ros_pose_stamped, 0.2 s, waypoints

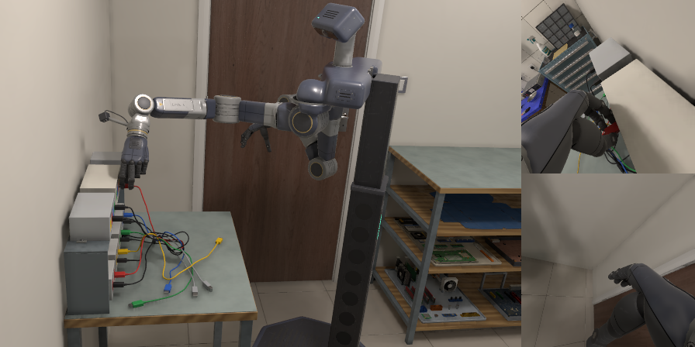R 390 -279 134, 0 0 -100, 100 0 0, 96, tips 15 -12 123, 21 106 124, 4 106 125, -13 107 122, -28 104 102. L 544 497 221, 8 8 -99, 45 -89 -3, 11, tips 14 -34 124, 24 -60 125, 1 -59 126, -10 -43 56, -22 -41 51. Base. Camera -224 1760 834, 26 -90 -36, -95 -30 8
right_pose: {position: {x: 0.3895, y: -0.2794, z: 0.1336}, orientation: {x: -0.707, y: -0.707, z: -0.001, w: 0.000}}
right_gripper: {position: 0.0960}
right_thumb: {thumb_x: 0.0149, thumb_y: -0.0120, thumb_z: 0.1231}
right_index: {index_x: 0.0211, index_y: 0.1057, index_z: 0.1242}
right_middle: {middle_x: 0.0040, middle_y: 0.1063, middle_z: 0.1253}
right_ring: {ring_x: -0.0125, ring_y: 0.1067, ring_z: 0.1216}
right_little: {little_x: -0.0282, little_y: 0.1044, little_z: 0.1022}
left_pose: {position: {x: 0.5436, y: 0.4973, z: 0.2215}, orientation: {x: -0.972, y: -0.230, z: -0.048, w: 0.027}}
left_gripper: {position: 0.0107}
left_thumb: {thumb_x: 0.0136, thumb_y: -0.0338, thumb_z: 0.1242}
left_index: {index_x: 0.0238, index_y: -0.0601, index_z: 0.1250}
left_middle: {middle_x: 0.0014, middle_y: -0.0588, middle_z: 0.1256}
left_ring: {ring_x: -0.0099, ring_y: -0.0427, ring_z: 0.0557}
left_little: {little_x: -0.0222, little_y: -0.0414, little_z: 0.0505}
base: {forward: 0.0000, left: 0.0000, turn_left: 0.000}

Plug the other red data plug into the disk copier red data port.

right_pose: {position: {x: 0.3900, y: -0.2793, z: 0.1334}, orientation: {x: -0.707, y: -0.707, z: -0.001, w: 0.001}}
left_pose: {position: {x: 0.5490, y: 0.4966, z: 0.2214}, orientation: {x: -0.971, y: -0.230, z: -0.052, w: 0.029}}
left_gripper: {position: 0.0003}
left_thumb: {thumb_x: 0.0207, thumb_y: -0.0699, thumb_z: 0.1062}
left_index: {index_x: 0.0208, index_y: -0.0428, index_z: 0.1178}
left_middle: {middle_x: 0.0053, middle_y: -0.0424, middle_z: 0.1171}
left_ring: {ring_x: -0.0101, ring_y: -0.0422, ring_z: 0.0560}
left_little: {little_x: -0.0219, little_y: -0.0414, little_z: 0.0506}
